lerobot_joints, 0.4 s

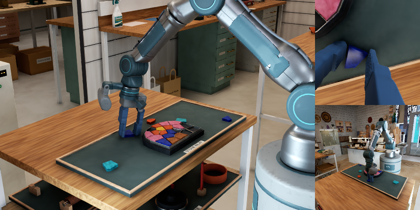R joints 16 44 92 14 38 21, 655 -148 910, 14 12 -98, 73 66 19, 40. Torso joints 211. Base. Camera 134 1071 1516, 29 -89 -35, -95 -30 -1
{"j1.pos": 16.2, "j2.pos": 44.1, "j3.pos": 91.9, "j4.pos": 14.2, "j5.pos": 37.9, "j6.pos": 21.1, "grip.pos": 45, "t1.pos": 210.5, "forward.pos": 0.0, "left.pos": 0.0, "turn_left.pos": 0.0}

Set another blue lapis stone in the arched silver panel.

{"j1.pos": 16.1, "j2.pos": 44.1, "j3.pos": 92.0, "j4.pos": 14.4, "j5.pos": 37.8, "j6.pos": 21.0, "grip.pos": 27, "t1.pos": 210.5, "forward.pos": 0.0, "left.pos": 0.0, "turn_left.pos": 0.0}
